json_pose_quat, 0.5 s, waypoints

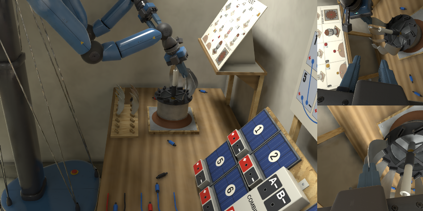R 685 -69 298, 48 -4 -88, -83 31 -46, 0. L 567 158 449, 52 -63 -59, -48 36 -80, 38. Base. Camera 451 -1423 893, 8 87 -49, 100 -6 4
{"right": {"position": [0.685, -0.069, 0.298], "rotation": [0.189, -0.564, 0.787, -0.159], "gripper": 0.000}, "left": {"position": [0.567, 0.158, 0.449], "rotation": [0.124, -0.358, 0.815, -0.438], "gripper": 0.038}, "base": [0.000, 0.000, 0.000]}

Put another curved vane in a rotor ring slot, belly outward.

{"right": {"position": [0.685, -0.068, 0.287], "rotation": [0.196, -0.567, 0.784, -0.162]}, "left": {"position": [0.567, 0.157, 0.449]}, "base": [0.001, 0.000, 0.000]}
